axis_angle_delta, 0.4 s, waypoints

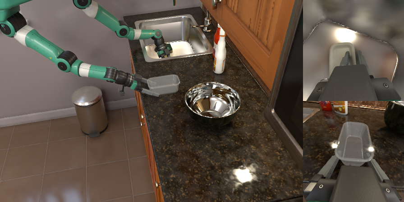R 555 180 931, 50 69 -53, 81 -59 0, 80. L 327 559 755, 57 -6 -82, -10 -99 0, 26. Base. Camera 1411 -641 1864, -56 52 -65, 71 70 -6

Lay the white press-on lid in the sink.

right position: -0.4 -0.7 0.0; rotation: -0.45 0.89 -0.06 0.1
left position: 0.3 0.5 9.3; rotation: -0.22 -0.97 -0.08 4.5; gripper: 6.6
base: 0.0 0.0 0.0
